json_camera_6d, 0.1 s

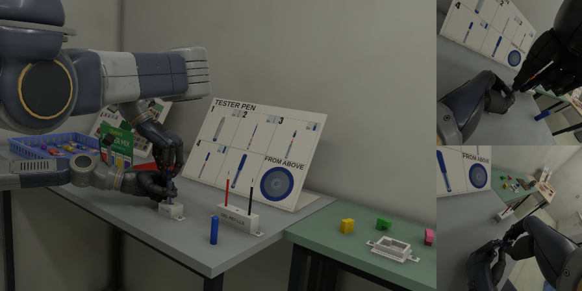R -124 68 932, 1 98 21, 96 5 -29, 2, tips 16 37 124, 24 55 125, 6 53 125, -10 42 56, -22 41 51. L -114 123 937, 77 43 -47, -57 13 -81, 0, tips 18 -44 121, 18 -48 122, 7 -45 62, -10 -43 55, -22 -42 51. Base. Camera 1248, 8 -97 -22
{"right": {"position": [-0.124, 0.068, 0.932], "rotation": [0.296, -0.206, 0.933, 0.955, 0.055, -0.291], "gripper": 0.002, "thumb": [0.016, 0.037, 0.124], "index": [0.024, 0.055, 0.125], "middle": [0.006, 0.053, 0.125], "ring": [-0.010, 0.042, 0.056], "little": [-0.022, 0.041, 0.051]}, "left": {"position": [-0.114, 0.123, 0.937], "rotation": [0.285, -0.893, -0.348, -0.570, 0.134, -0.811], "gripper": 0.000, "thumb": [0.018, -0.044, 0.121], "index": [0.018, -0.048, 0.122], "middle": [0.007, -0.045, 0.062], "ring": [-0.010, -0.043, 0.055], "little": [-0.022, -0.042, 0.051]}, "base": [0.000, 0.000, 0.000]}

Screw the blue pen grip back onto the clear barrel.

{"right": {"position": [-0.125, 0.067, 0.934], "rotation": [0.686, -0.157, 0.711, 0.728, 0.140, -0.671], "gripper": 0.000, "thumb": [0.015, 0.050, 0.119], "index": [0.022, 0.047, 0.123], "middle": [0.005, 0.045, 0.121], "ring": [-0.010, 0.042, 0.056], "little": [-0.021, 0.040, 0.052]}, "left": {"position": [-0.121, 0.121, 0.948], "rotation": [0.287, -0.894, -0.345, -0.557, 0.137, -0.819], "gripper": 0.000, "thumb": [0.021, -0.072, 0.105], "index": [0.024, -0.021, 0.105], "middle": [0.007, -0.045, 0.062], "ring": [-0.010, -0.044, 0.055], "little": [-0.021, -0.041, 0.051]}, "base": [0.000, 0.000, 0.000]}
